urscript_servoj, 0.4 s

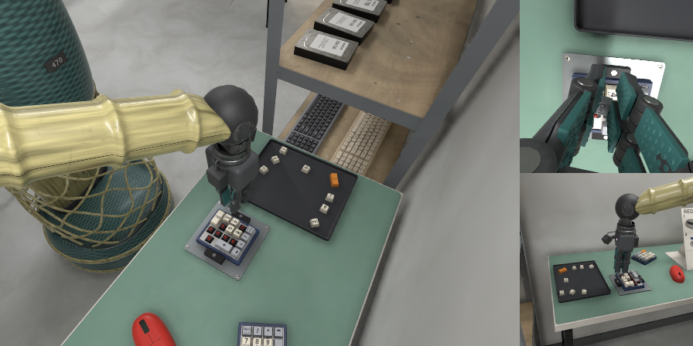R joints 118 35 57 104 109 70 -14, 739 -124 95, 1 0 -100, 96 -30 1, 14. Torso joints 540. Camera 905 -425 658, -21 55 -81, 92 39 3
servoj([2.0621, 0.6114, 0.9895, 1.8114, 1.9047, 1.2136, -0.2460])
rq_move(224)
set_torso([0.540])

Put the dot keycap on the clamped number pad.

servoj([2.0594, 0.7036, 0.9653, 1.9055, 1.8467, 1.2004, -0.4096])
rq_move(255)
